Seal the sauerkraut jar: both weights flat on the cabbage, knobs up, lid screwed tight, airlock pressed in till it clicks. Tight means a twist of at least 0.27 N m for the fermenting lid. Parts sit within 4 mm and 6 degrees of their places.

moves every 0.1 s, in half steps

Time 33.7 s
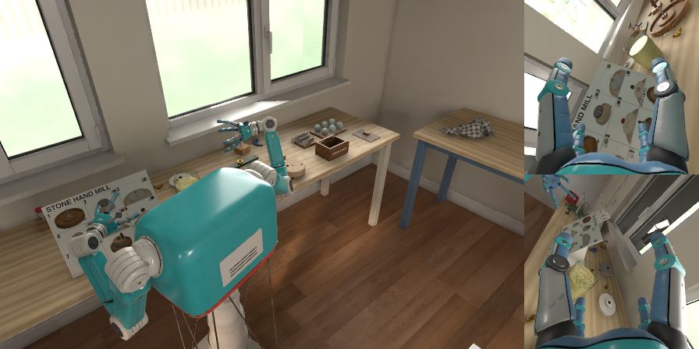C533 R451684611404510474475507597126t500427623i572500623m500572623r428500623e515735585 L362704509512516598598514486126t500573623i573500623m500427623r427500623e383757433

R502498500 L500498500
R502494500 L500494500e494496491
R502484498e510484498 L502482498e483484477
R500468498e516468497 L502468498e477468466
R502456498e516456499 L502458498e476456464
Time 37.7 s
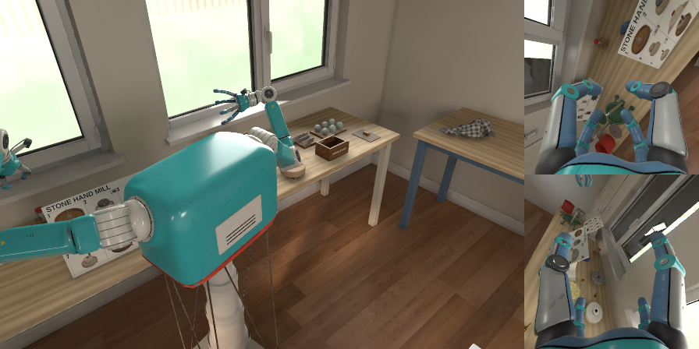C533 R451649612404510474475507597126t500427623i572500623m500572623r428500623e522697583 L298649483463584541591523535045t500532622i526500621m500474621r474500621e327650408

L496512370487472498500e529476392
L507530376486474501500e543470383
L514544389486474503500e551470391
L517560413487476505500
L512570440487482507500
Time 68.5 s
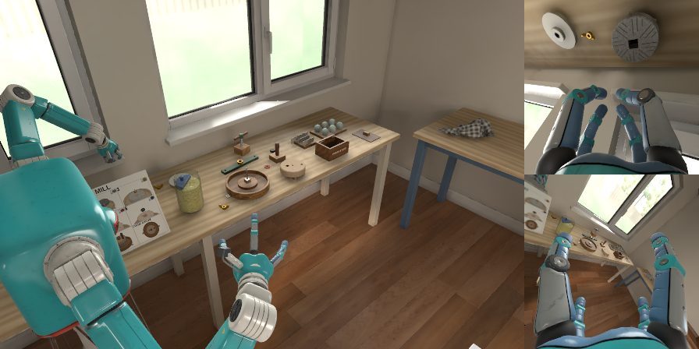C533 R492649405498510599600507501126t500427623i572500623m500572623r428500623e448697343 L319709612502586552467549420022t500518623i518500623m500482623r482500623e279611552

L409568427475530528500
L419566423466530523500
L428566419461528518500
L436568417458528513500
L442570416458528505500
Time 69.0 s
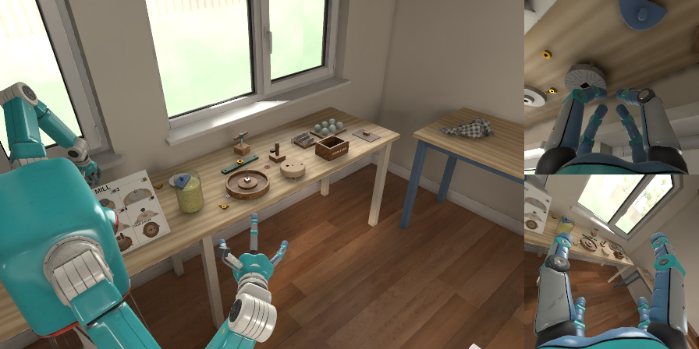C533 R492649405498510599600507501126t500427623i572500623m500572623r428500623e448697343 L297728590495597523438515423022t500518623i518500623m500482623r482500623e282610553

L446574415463528499500
L450578416473526497500
L460576426483522497500
L474564444489516498500
L488546470494510499500
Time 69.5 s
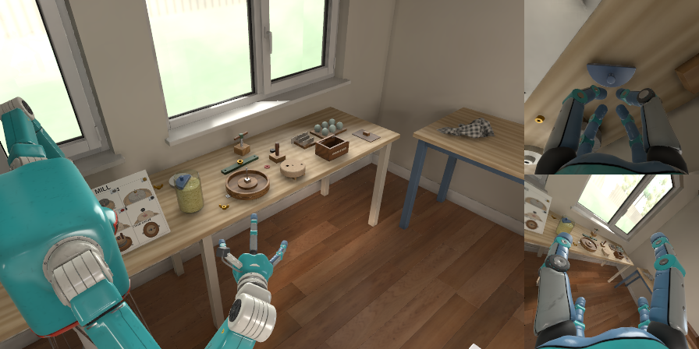C533 R492649405498510599600507501126t500427623i572500623m500572623r428500623e448697342 L286748570499600501423500436022t500518623i518500623m500482623r482500623e272625555

L493526487498506498500
hold
L500500498
hold
hold
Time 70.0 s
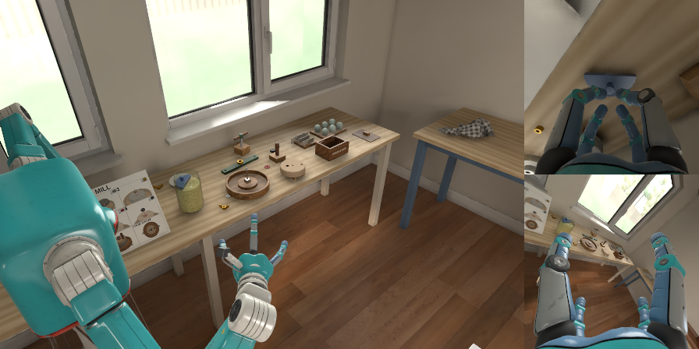C533 R492649405498510599600507501126t500427623i572500623m500572623r428500623e448697342 L285752568500600500421500438022t500518623i518500623m500482623r482500623e269629554

L501506504500502500500t500505500i505500500m500495500r496500500
L503516505
L504528507500504500500i504500500r496500500
L504538509500504500500
L504542507500504500500
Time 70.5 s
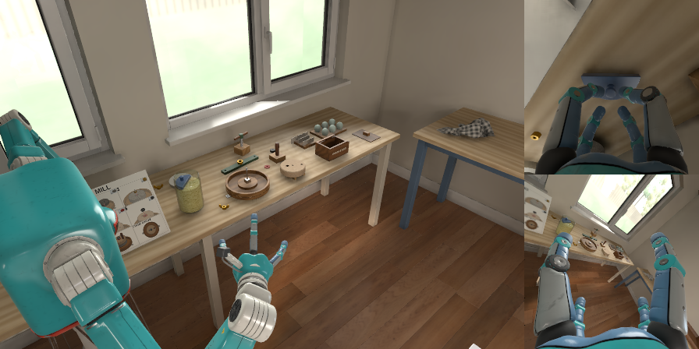C533 R492649405498510599600507501126t500427623i572500623m500572623r428500623e448697342 L286758570500600500420500440032t500522623i522500623m500478623r478500623e265637553

L503538504
L502528500
L500520500
hold
hold
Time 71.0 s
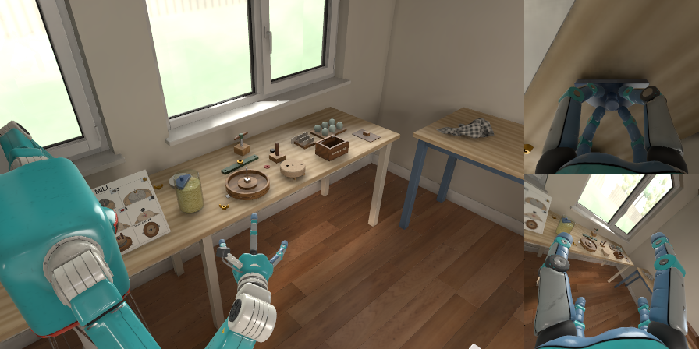C533 R492649405498510599600507501126t500427623i572500623m500572623r428500623e448697342 L287765570500600500419500441032t500522623i523500623m500477623r477500623e263646552

L500498500
hold
Lt500496500i496500500m500505500r504500500
Lt500495500i495500500r505500500
Li495500500m500505500r505500500
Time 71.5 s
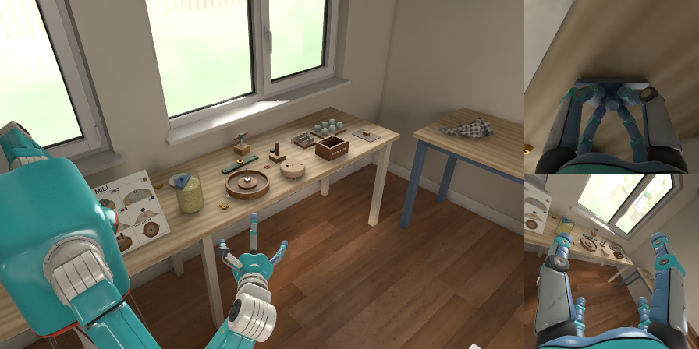C533 R492649405498510599600507501126t500427623i572500623m500572623r428500623e448697342 L287765570500600500419500441026t500520623i520500623m500480623r480500623e263646552

Lt500495500i495500500m500506500r505500500
Lt500495500i495500500m500506500r505500500
Lt500495500i495500500m500506500r505500500
Lt500499500i495500500m500506500r505500500
Lt500501500i494500500m500506500r505500500
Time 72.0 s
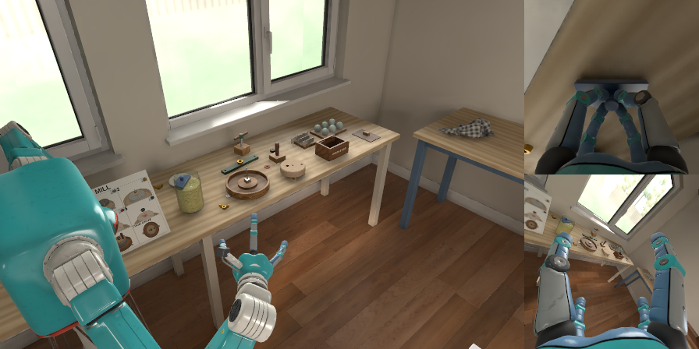C533 R492649405498510599600507501126t500427623i572500623m500572623r428500623e448697342 L287765570500600500419500441014t500514624i514500624m500487624r486500624e263646552

Lt500499499i498500499m500502499r502500499
Lt500491496i489500494m500511493r510500494
Lt500484492i480500487m500520487r519500488
Lt500481489i474500482m500526482r525500483
Li475500483
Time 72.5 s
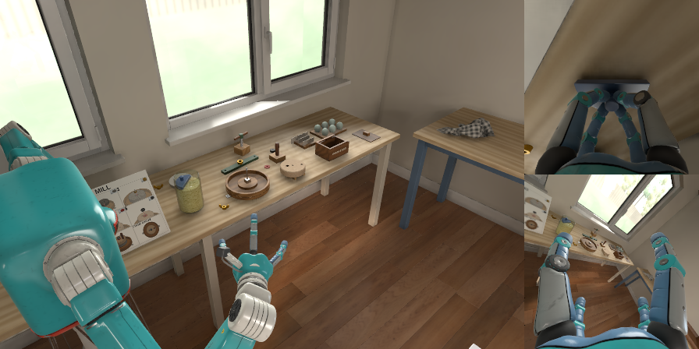C533 R492649405498510599600507501126t500427623i572500623m500572623r428500623e448697342 L287766570500600500419500441010t500512623i512500623m500489623r488500622e263646552

L500490498t500483490
L500480500
L506468511500504500500
L513458526502508500500
L528446547504514501500
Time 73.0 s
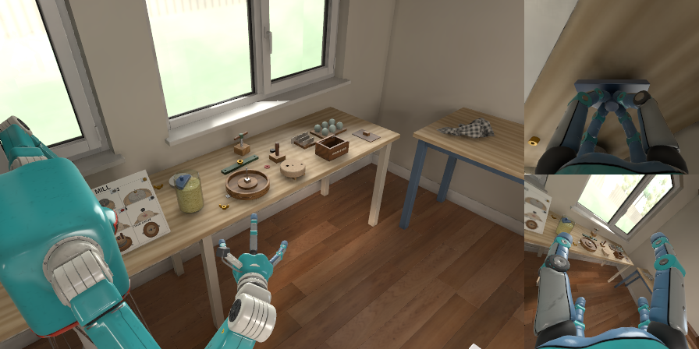C533 R492649405498510599600507501126t500427623i572500623m500572623r428500623e448697342 L288760573500600501417500444010t500512623i512500623m500489623r489500622e265640553

L542440567511518504500
L553438577517524505500
L557438580524528505500
L561440577532528506500
L564440575536530507500
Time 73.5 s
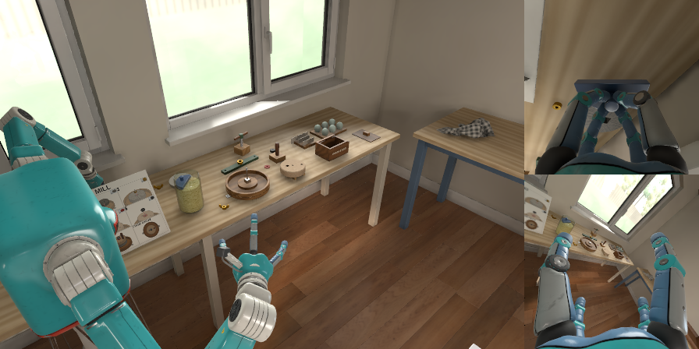C533 R492649405498510599600507501126t500427623i572500623m500572623r428500623e448697342 L302744593498598520407505465010t500512623i512500623m500489623r489500622e269633556

L570440571534532507500
L575440568532534506500
L578440562527534505500
L581440555522534506500
L586440550516534507500
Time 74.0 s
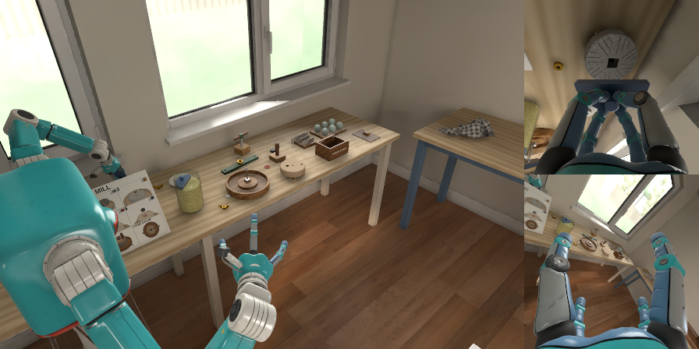C533 R492649405498510599600507501126t500427623i572500623m500572623r428500623e448697342 L323729612503589545400505497010t500512623i512500623m500489623r489500622e271637558

L591440545509536506500
L597442533506536507500
L601444524504536507500
L601448514502536508500
L605450505500536508500
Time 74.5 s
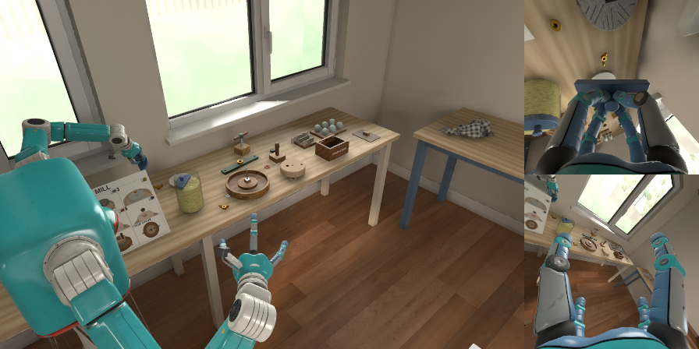C533 R492649405498510599600507501126t500427623i572500623m500572623r428500623e448697342 L350714621513587547405498531010t500512623i512500623m500489623r489500622e280649564

L607454494494536509500
L607456486486534511500
L608462478480534514500
L610468469475534515500
L610476461471532518500
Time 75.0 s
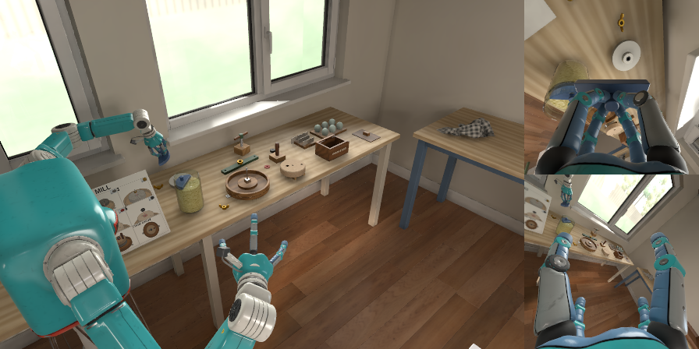C533 R492649405498510599600507501126t500427623i572500623m500572623r428500623e447697342 L379704616515595528421495561010t500512623i512500623m500489623r489500622e305657572

L609484455470532521500
L604500450473530520500
L597516447477526517500
L578538453482522514500
L554552464489518508500
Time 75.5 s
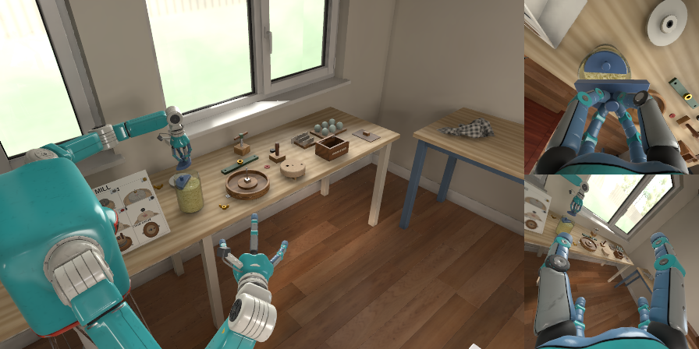C533 R492649405498510599600508501126t500427623i572500623m500572623r428500623e447697342 L406707603502600502440500580010t500512623i512500623m500489623r489500622e340659569

L527546480497512505500
L509532492500508502500i476501484r523501485
L500514498
L498502498
hold
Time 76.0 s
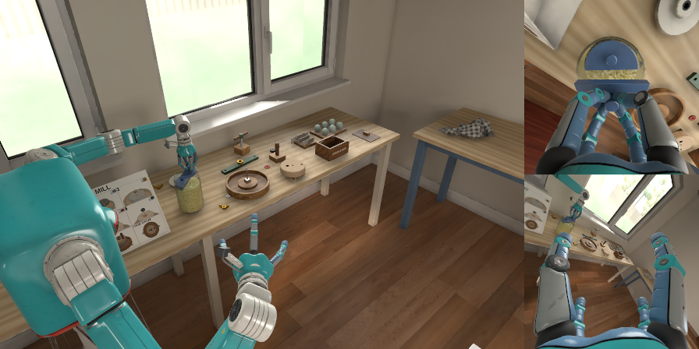C533 R492649405498510599600507501126t500427623i572500623m500572623r428500623e448697342 L410716600500600500446500584010t500512623i512500623m500489623r489500622e345663567

hold
hold
hold
L498496498
hold
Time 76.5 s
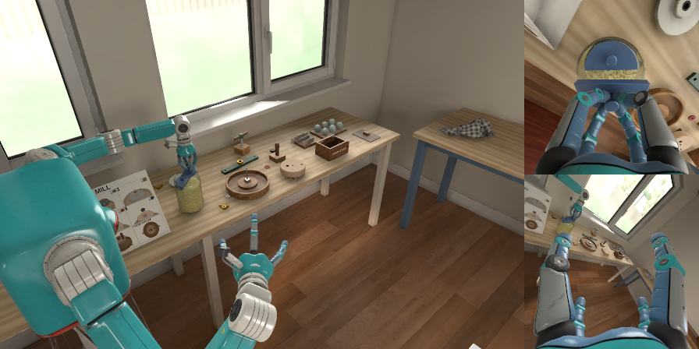C533 R492649405498510599600507501126t500427623i572500623m500572623r428500623e448697342 L410716600500600500445500584010t500512623i512500623m500489623r489500622e345663567

L498496498498500500500
hold
hold
L500496498
L502498498
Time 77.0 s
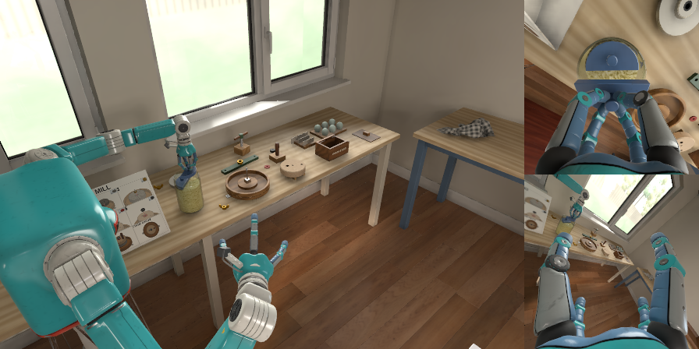C533 R492649405498510599600507501126t500427623i572500623m500572623r428500623e448697342 L410716600500600499445500584010t500512623i512500623m500489623r489500622e345663567

L502502498500498502500
L502506500
L502508500500498502500
L500508498i476501484r523501485
L500506498500500502500i476501484r523501485
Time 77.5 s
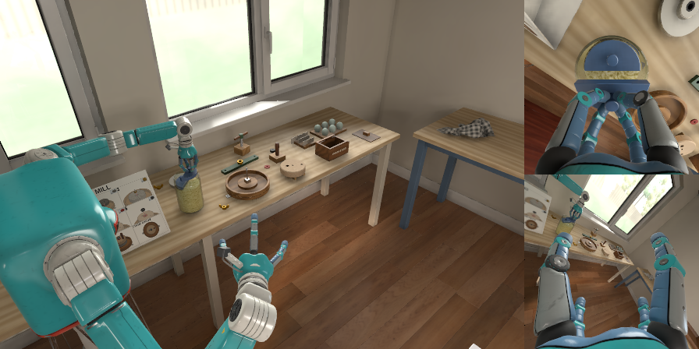C533 R492649405498510599600507501126t500427623i572500623m500572623r428500623e448697342 L410718600498600499444499583010t500512623i512500623m500489623r489500622e347663566

L500506498i476501484r523501485
L500506500i476501484r523501485
L498508500i476501484r523501485
L498508498i476501484r523501485
L500508498i476501484r523501485
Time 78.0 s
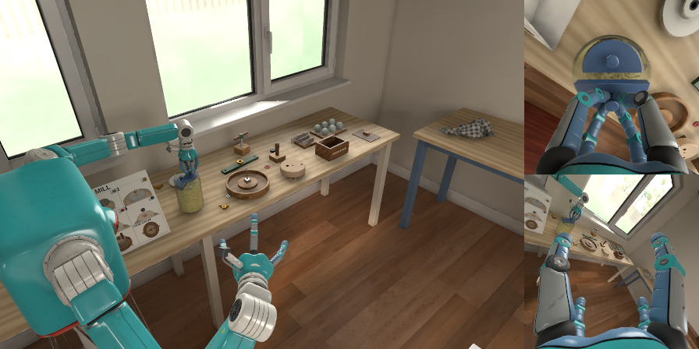C533 R492649405498510599600507501126t500427623i572500623m500572623r428500623e448697342 L410721600497600499444499583010t500512623i512500623m500489623r489500622e348665565

L502508498i476501484r523501485
L500508498i476501484r523501485
L500508498i476501484r523501485
L500506500i476501484r523501485
L500506500i476501484r523501485
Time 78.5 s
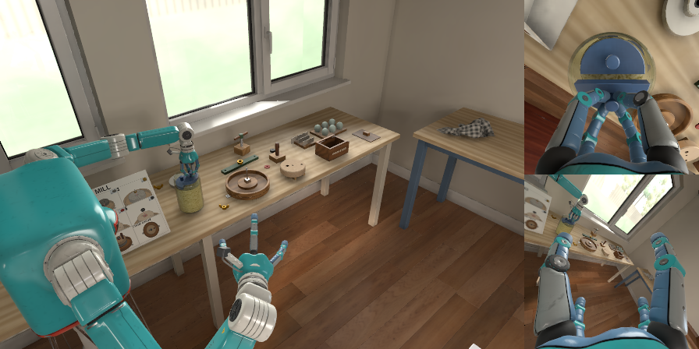C533 R492649405498510599600507501126t500427623i572500623m500572623r428500623e448697342 L411724600497600499444499583010t500512623i512500623m500489623r489500622e349666565

L500506498500500498500i476501484r523501485
L500508498i476501484r523501485
L498508500500500498500i476501484r523501485
L498508498499500496500i476501484r523501485
L498506498i476501484r523502485
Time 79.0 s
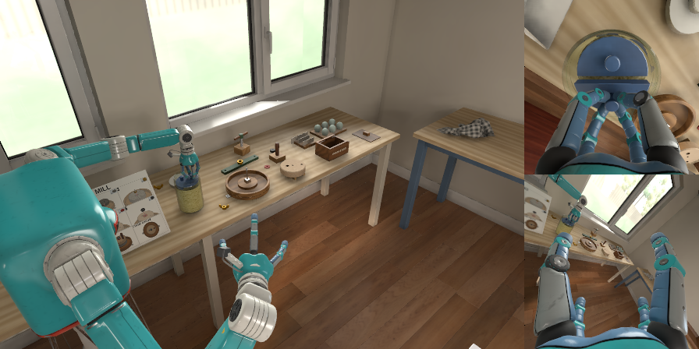C533 R492649405498510599600507501126t500427623i572500623m500572623r428500623e448697342 L411728600499600499444501583010t500512623i512500623m500489623r489500622e348668564

L496506501499500496500i476502484r523502485
L498508500i476502484r523502485
L498508498i476502484r523502485
L500506498i476502484r523502485
L498506498i476502484r523502485
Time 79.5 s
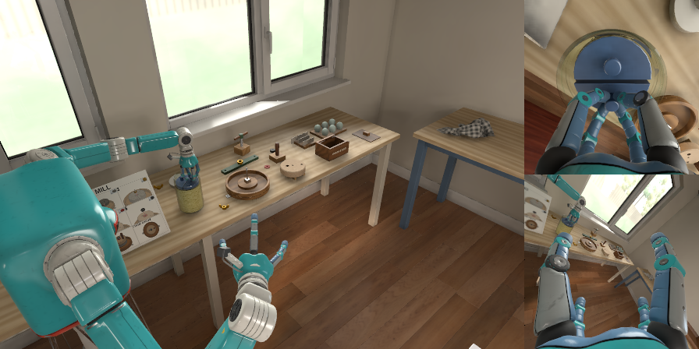C533 R492649405498510599600507501126t500427623i572500623m500572623r428500623e448697342 L411730600501600498444502583010t500512623i512500623m500489623r489500622e348669564

L500508498i476502483r522502485
L500494500i476502483r522502485
Li476502483r522502485
Li476502484r523502485
Li476502483r522502485
Li476502483r523502485
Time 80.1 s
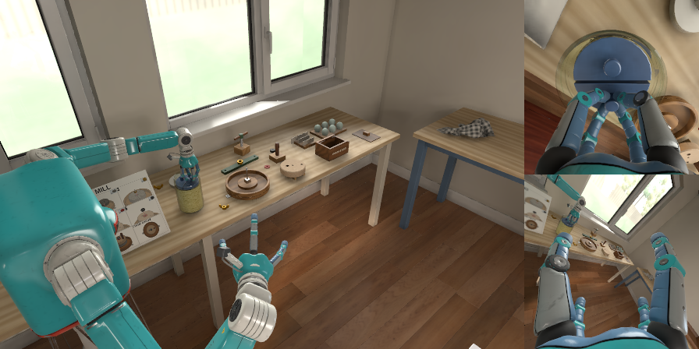C533 R492649405498510599600507501126t500427623i572500623m500572623r428500623e448697342 L410730600501600498444502583010t500512623i512500623m500489623r489500622e348669564

Li476502484r523502485
Lt500489494i485501491m500516491r514501492
L500498498500500498500t500498499i497500499m500503499r503500499
L500498498499500496500t500501500i501500500m500499500r499500500
L498496498499500494500t500502500i502500500m500498500r498500500
L498494500498500492500t500503499i503500499m500497499r496500499
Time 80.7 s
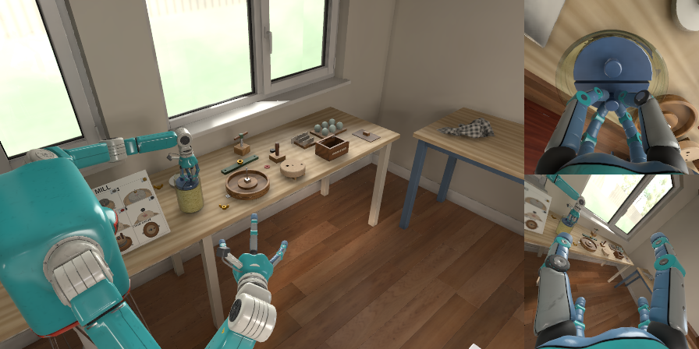C533 R492649405498510599600507501126t500427623i572500623m500572623r428500623e448697342 L410731600504600498444504583014t500515623i514500623m500487624r487500623e346670565

L498494500498500492500t500503499m500497499
L498494498498500492500i502500500r496500500
L498492498498500492500t500501500i501500500
L498490498499500494500r497500501
L498486500t500499500
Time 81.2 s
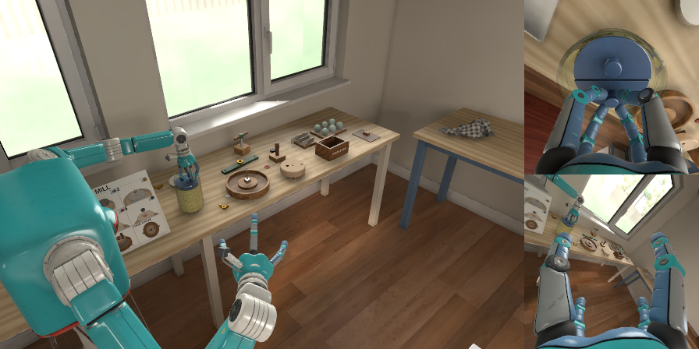C533 R492649405498510599600507501126t500427623i572500623m500572623r428500623e448697342 L410729600511599496445509583020t500517622i517500623m500484623r483500622e342671566

L500470500
L500448498t500500501m500498500
L500432498502500498500t500501501i501500500
L500422498
L500426500502500500500t500501500
